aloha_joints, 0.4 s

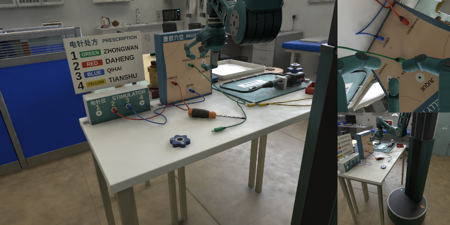R joints 78 7 108 1 -114 -25, 209 -404 176, 40 -53 -75, 45 -60 66, 35, tips 0 -31 138, 20 12 136, -20 12 136. Torso joints 814. Base. Camera 231 481 348, 11 -92 -39, -99 -8 -7
[1.367, 0.130, 1.883, 0.016, -1.989, -0.441, 0.24, 0.000, -0.031, 0.138, 0.020, 0.012, 0.136, -0.020, 0.012, 0.136, 0.814, 0.000, 0.000, 0.000]

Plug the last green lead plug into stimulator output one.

[1.473, -0.024, 1.963, 0.006, -1.938, -0.847, 0.19, 0.000, -0.022, 0.137, 0.019, 0.012, 0.137, -0.019, 0.011, 0.136, 0.814, 0.000, 0.000, 0.000]
